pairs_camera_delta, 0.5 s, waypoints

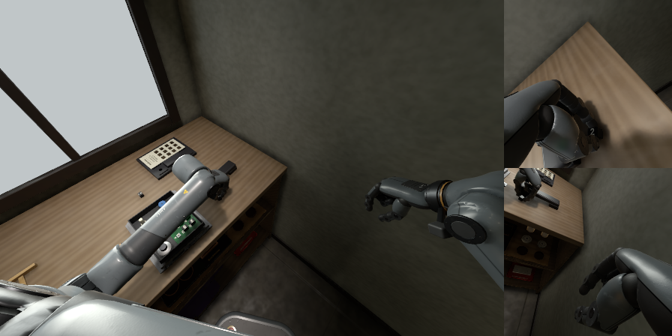R 321 109 503, 0 67 75, -40 -68 61, 7, tips 17 30 124, 25 63 125, 6 44 75, -13 40 67. L -125 101 740, -13 72 68, -58 50 -64, 1, tips 16 -34 124, 25 -59 126, 6 -44 71, -13 -40 63. Base. Head 11 48. Camera 642, 0 -66 -75

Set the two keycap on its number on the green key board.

R: position x=+0 y=+1 z=+0 rotation rx=-0.1 ry=+0.1 rz=+0.1 grip=+1 thumb thumb_x=-1 thumb_y=+0 thumb_z=+0 index index_x=+0 index_y=+1 index_z=+0 middle middle_x=+0 middle_y=+0 middle_z=+0 ring ring_x=+0 ring_y=+0 ring_z=+0 | L: position x=-5 y=-40 z=-47 rotation rx=+0.2 ry=-5.4 rz=-6.1 grip=-1 thumb thumb_x=+1 thumb_y=-7 thumb_z=-1 index index_x=-1 index_y=+7 index_z=-2 middle middle_x=+0 middle_y=+0 middle_z=-1 ring ring_x=+0 ring_y=+0 ring_z=-1 | base forward=+0 left=+0 turn_left=+0.0
